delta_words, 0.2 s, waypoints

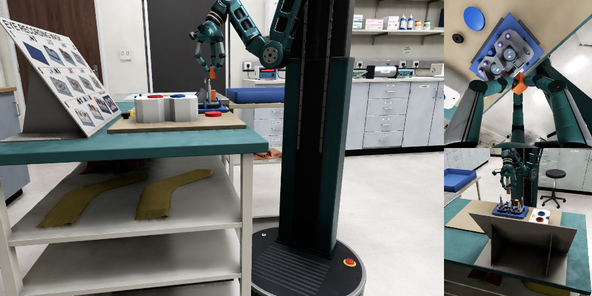R -39 -6 1132, 1 100 1, 93 -1 37, 23, tips 0 -19 151, 18 10 151, -18 10 152. Base. Camera 1014, 0 26 97, 100 1 0

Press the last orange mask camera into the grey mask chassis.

R right 1 close 15t500512495i482491491m518489490 B508500480
